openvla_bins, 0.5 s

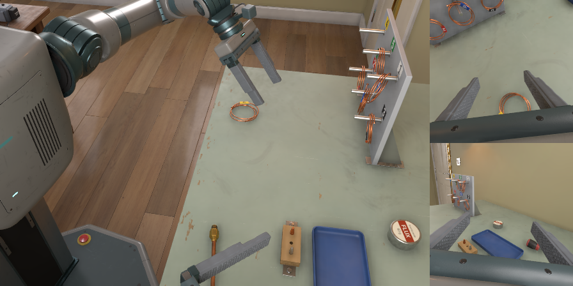R 105 187 533, 84 -33 44, 54 62 -57, 128. L 133 -138 1005, 54 77 34, -51 63 -59, 93. Camera 685, 0 -72 -69

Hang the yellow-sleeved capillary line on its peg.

128 128 128 128 128 128 255 99 138 143 141 118 159 185
